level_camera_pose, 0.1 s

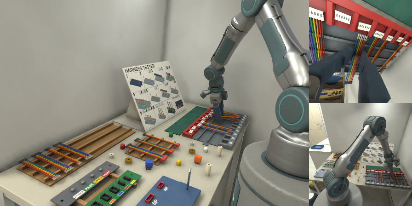R 380 428 1178, 32 94 15, 41 -28 87, 21. Base. Camera 466, 3 31 95, 100 -8 0
R595607545532594515541472587021 B500500500

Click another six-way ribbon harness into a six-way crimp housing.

R595607545532593515541472587011
